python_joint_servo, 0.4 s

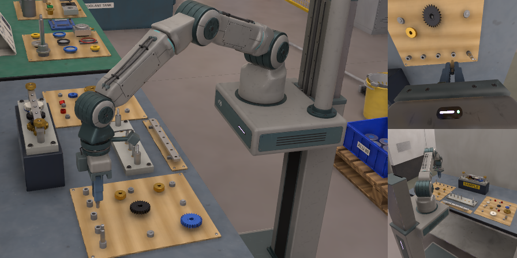R joints -35 62 -4 57 4 61 27, 631 365 111, 0 0 -100, -6 100 0, 9. Torso joints 580. Base. Camera 768 1485 870, -28 -84 -46, -96 29 5
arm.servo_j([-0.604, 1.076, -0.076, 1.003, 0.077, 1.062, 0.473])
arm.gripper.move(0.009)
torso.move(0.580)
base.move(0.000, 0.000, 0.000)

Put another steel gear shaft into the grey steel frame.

arm.servo_j([-0.511, 0.854, -0.073, 1.405, 0.071, 0.885, 0.361])
arm.gripper.move(0.000)
